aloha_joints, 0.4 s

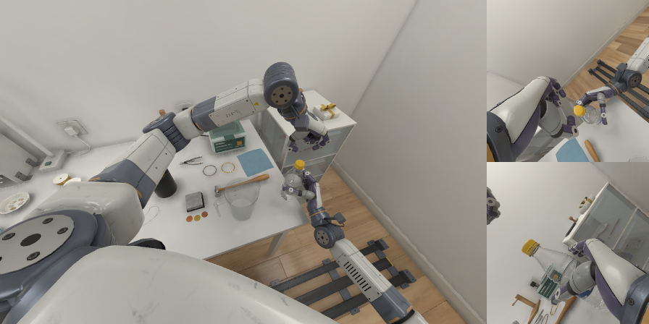R joints 17 31 -54 94 57 21 66, 531 -6 116, 24 96 13, 97 -25 8, 96, tips 15 -12 123, 21 106 124, 4 106 125, -13 107 122, -28 104 102. L joints 72 27 -58 106 -107 80 -169, 512 -4 283, 0 0 -100, -50 87 0, 28, tips 16 -17 106, 16 -76 108, 6 -44 74, -10 -40 66, -21 -39 59. Torso joints 675. Base. Camera 122 31 633, 60 25 -76, 39 -92 0
[1.259, 0.469, -1.019, 1.855, -1.876, 1.397, -2.945, 0.29, 0.016, -0.017, 0.106, 0.016, -0.076, 0.108, 0.006, -0.044, 0.074, -0.010, -0.040, 0.066, -0.021, -0.039, 0.059, 0.291, 0.546, -0.942, 1.637, 0.988, 0.364, 1.161, 1.00, 0.015, -0.012, 0.123, 0.021, 0.106, 0.124, 0.004, 0.106, 0.125, -0.013, 0.107, 0.122, -0.028, 0.104, 0.102, 0.675, 0.000, 0.000, 0.000]

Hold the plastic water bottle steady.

[1.258, 0.469, -1.019, 1.855, -1.876, 1.397, -2.946, 0.29, 0.016, -0.017, 0.106, 0.016, -0.076, 0.108, 0.006, -0.044, 0.074, -0.010, -0.040, 0.066, -0.021, -0.039, 0.060, 0.293, 0.459, -0.921, 1.601, 0.991, 0.324, 1.104, 1.00, 0.015, -0.012, 0.123, 0.021, 0.106, 0.124, 0.004, 0.106, 0.125, -0.013, 0.107, 0.122, -0.028, 0.104, 0.102, 0.675, 0.000, 0.000, 0.000]
